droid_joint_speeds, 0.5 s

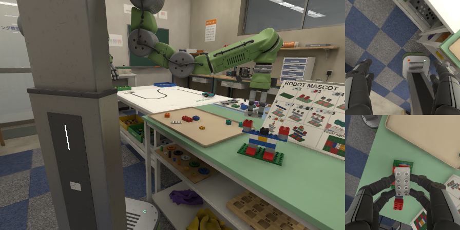R joints 85 -6 57 60 121 147 46, 116 -629 173, 0 1 -100, 98 -18 0, 25, tips 18 -20 146, 18 21 146, -18 20 146, -18 -21 146. L joints 6 -46 94 68 70 -159 154, 396 229 241, 0 0 -100, 0 -100 0, 126, tips 18 74 147, 18 -74 147, -18 -74 147, -18 74 147. Torso joints 743. Base. Camera -630 -495 369, 92 25 -30, 27 -96 1

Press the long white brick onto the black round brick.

[0.07, 0.39, -0.34, -0.13, 0.14, -0.18, 0.35, 0.92, 0.000, 0.000, 0.000, 0.000, 0.000, 0.000, 0.000, 0.000, 0.000, 0.000, 0.000, 0.000, 0.00, 0.00, -0.01, 0.00, 0.00, 0.00, -0.01, 0.00, 0.000, 0.000, 0.000, 0.000, 0.000, 0.000, 0.000, 0.000, 0.000, 0.000, 0.000, 0.000, 0.001, 0.000, 0.000, 0.000]
